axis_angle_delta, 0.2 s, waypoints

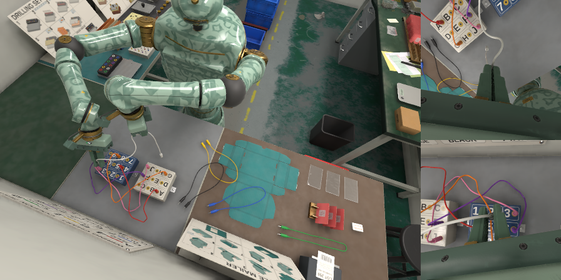R 661 -174 151, 51 16 -84, 28 -96 -2, 10. L 522 -31 270, 0 0 -100, -77 -64 0, 2. Base. Camera 761 273 875, -44 -11 -89, -36 93 6

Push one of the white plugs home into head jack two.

right position: 0.6 -0.4 -5.0; rotation: -0.59 -0.19 -0.79 1.1; gripper: 0.0
left position: 0.0 0.0 -2.9; rotation: -0.69 0.70 -0.17 0.1; gripper: 0.0
base: 0.0 0.0 0.0
